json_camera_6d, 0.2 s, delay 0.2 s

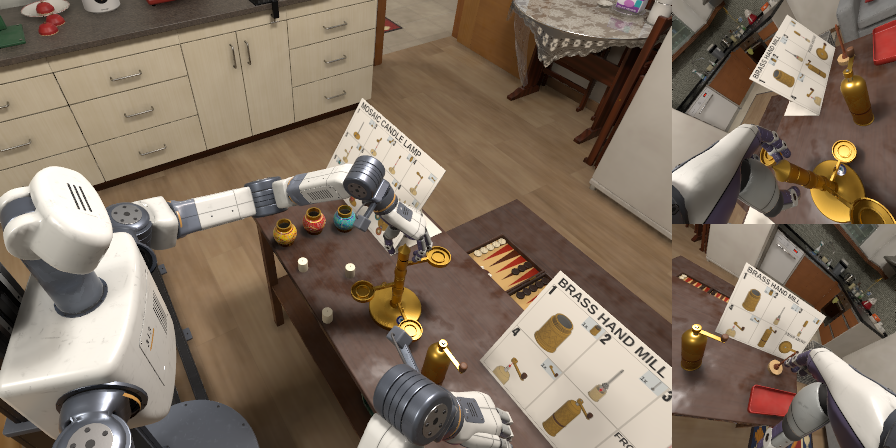R 190 321 708, 0 69 72, 98 -16 15, 96, tips 15 -12 123, 21 106 124, 4 106 125, -13 107 122, -28 104 102. L 157 66 1056, 1 66 75, -96 -19 18, 40, tips 15 -19 124, 24 -74 125, 6 -75 125, -10 -40 66, -21 -39 60. Base. Camera 1044, 0 -69 -72
{"right": {"position": [0.190, 0.321, 0.708], "rotation": [-0.215, -0.705, 0.676, 0.977, -0.156, 0.147], "gripper": 0.096, "thumb": [0.015, -0.012, 0.123], "index": [0.021, 0.106, 0.124], "middle": [0.004, 0.106, 0.125], "ring": [-0.013, 0.107, 0.122], "little": [-0.028, 0.104, 0.102]}, "left": {"position": [0.157, 0.066, 1.056], "rotation": [-0.263, 0.723, -0.640, -0.965, -0.189, 0.182], "gripper": 0.040, "thumb": [0.015, -0.019, 0.124], "index": [0.024, -0.074, 0.125], "middle": [0.006, -0.075, 0.125], "ring": [-0.010, -0.040, 0.066], "little": [-0.021, -0.039, 0.060]}, "base": [0.000, 0.000, 0.000]}

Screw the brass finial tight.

{"right": {"position": [0.189, 0.321, 0.708], "rotation": [-0.214, -0.705, 0.676, 0.977, -0.155, 0.148], "gripper": 0.096, "thumb": [0.015, -0.012, 0.123], "index": [0.021, 0.106, 0.124], "middle": [0.004, 0.106, 0.125], "ring": [-0.013, 0.107, 0.122], "little": [-0.028, 0.104, 0.102]}, "left": {"position": [0.157, 0.066, 1.057], "rotation": [-0.261, 0.695, -0.669, -0.965, -0.187, 0.182], "gripper": 0.033, "thumb": [0.015, -0.024, 0.124], "index": [0.024, -0.069, 0.125], "middle": [0.006, -0.070, 0.125], "ring": [-0.010, -0.040, 0.065], "little": [-0.022, -0.040, 0.059]}, "base": [0.000, 0.000, 0.000]}
